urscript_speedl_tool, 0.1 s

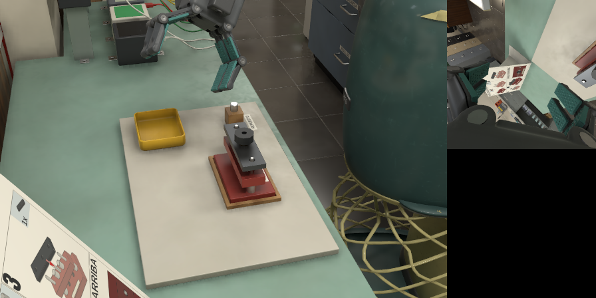R -56 378 721, -32 65 -69, 82 55 14, 112. Camera 623, 0 58 81, 100 0 0

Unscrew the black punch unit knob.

speedl(in_tool([0.039, 0.021, 0.012, -0.05, 0.46, 1.91]), a=5)
rq_move(0)
